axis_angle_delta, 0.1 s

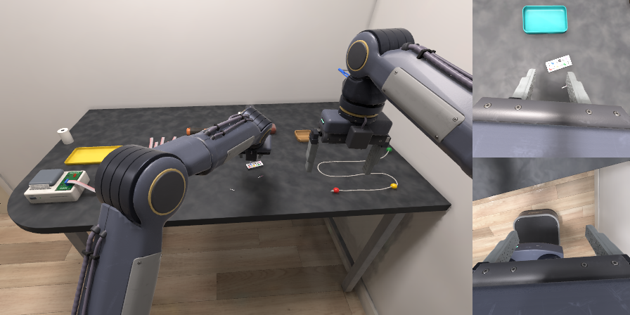R 445 -185 241, 0 0 -100, 0 -100 0, 110. L 669 -2 93, 57 1 -82, 2 -100 -1, 50. Camera 59 5 558, 79 5 -62, 7 -100 0

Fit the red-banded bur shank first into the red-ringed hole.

right position: 0.0 0.0 0.0; rotation: -0.50 -0.87 0.00 0.1
left position: -0.7 0.0 1.3; rotation: 0.38 0.92 0.13 0.1; gripper: 5.1
